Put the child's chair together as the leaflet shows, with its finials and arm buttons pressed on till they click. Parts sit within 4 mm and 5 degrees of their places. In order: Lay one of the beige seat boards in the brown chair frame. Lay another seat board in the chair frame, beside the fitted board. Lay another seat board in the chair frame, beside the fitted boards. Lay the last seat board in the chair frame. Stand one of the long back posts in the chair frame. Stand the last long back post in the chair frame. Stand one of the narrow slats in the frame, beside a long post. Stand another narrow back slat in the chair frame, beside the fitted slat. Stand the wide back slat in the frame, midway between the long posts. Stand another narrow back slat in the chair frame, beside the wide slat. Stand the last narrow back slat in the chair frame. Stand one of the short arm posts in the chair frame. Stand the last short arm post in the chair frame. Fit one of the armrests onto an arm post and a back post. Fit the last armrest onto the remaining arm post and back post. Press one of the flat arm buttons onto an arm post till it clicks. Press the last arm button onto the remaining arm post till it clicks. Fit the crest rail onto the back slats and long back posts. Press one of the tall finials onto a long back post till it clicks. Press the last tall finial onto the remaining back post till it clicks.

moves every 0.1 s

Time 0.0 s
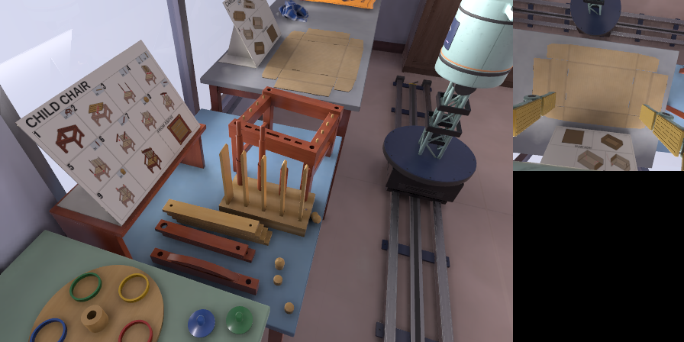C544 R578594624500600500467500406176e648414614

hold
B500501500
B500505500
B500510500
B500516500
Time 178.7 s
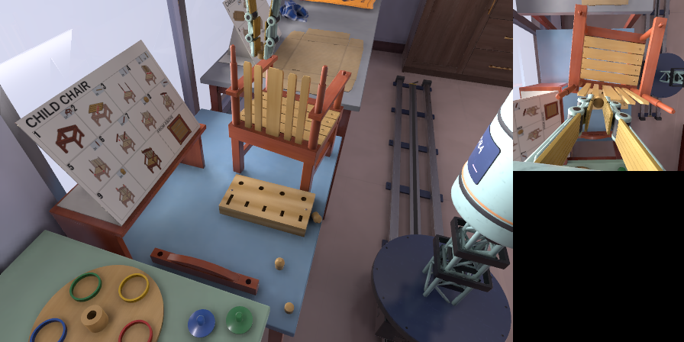C544 R504586454500600498588499453023e580415426

R503507554
R504513554
R505518552
R506521551
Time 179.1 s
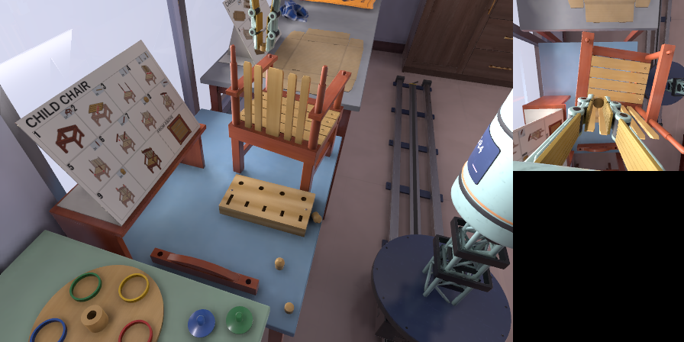C544 R506592477501600498588499453023e579421440

R507522550
R507523550
R507523550
R507522548
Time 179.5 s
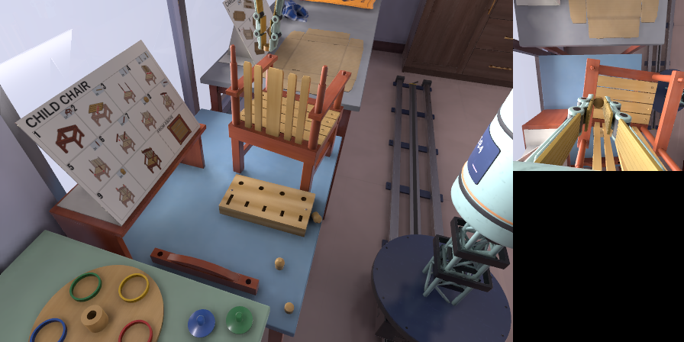C544 R509601498501600498588498453023e576428454

R507521545
R505518537
R504515528
R503511520
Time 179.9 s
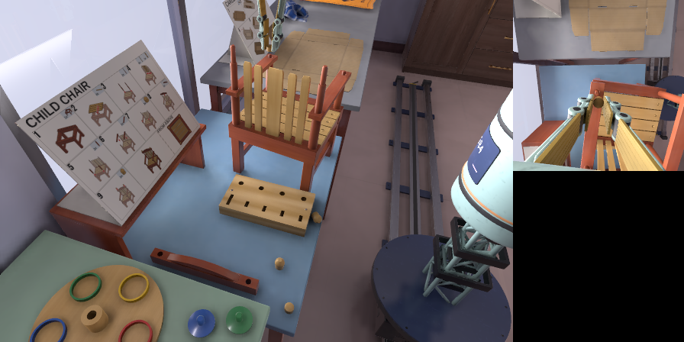C544 R512608512500600499588499453023e575435466

R502509514
R500505508
hold
hold
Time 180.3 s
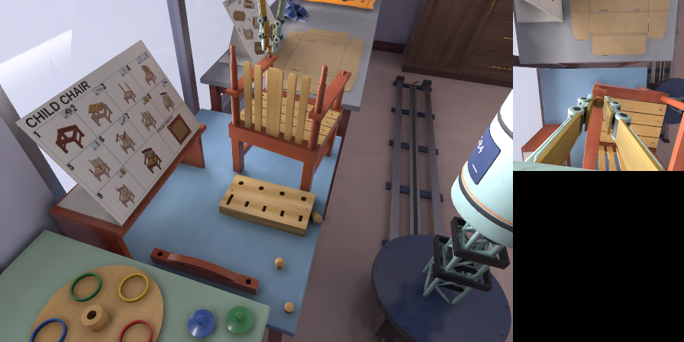C544 R512609515500600500588500453023e575437468

hold
R500504500
R500508500
R500511500
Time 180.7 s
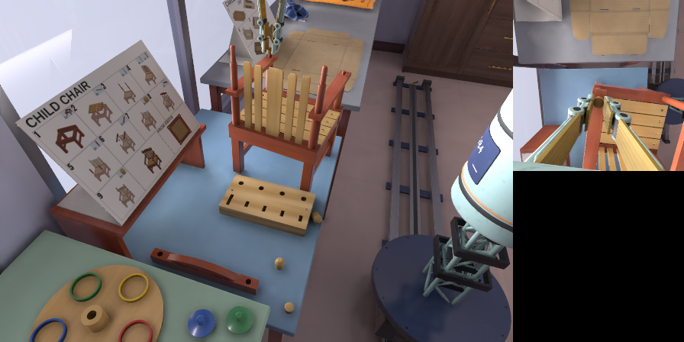C544 R512612515500600500588500453023e574438468

R500510499
R500508500
R500507500
R501506500
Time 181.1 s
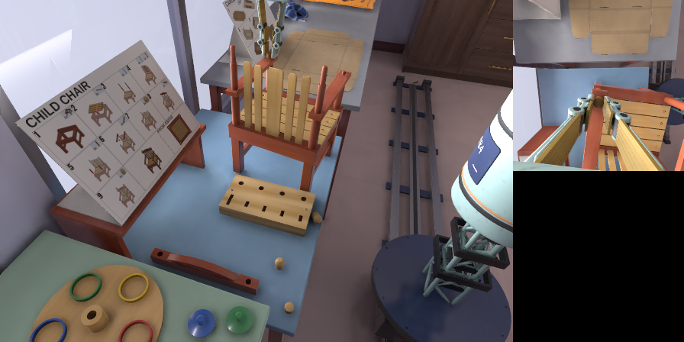C544 R512614515500600500588500453023e573440469

R500508500
R500508500
hold
hold
R500504500
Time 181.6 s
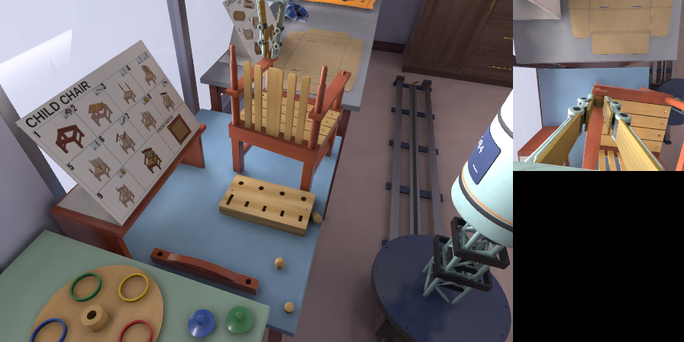C544 R512615515500600500588500453023e573440469

R500501500
R500498500
R500496500
R500495500
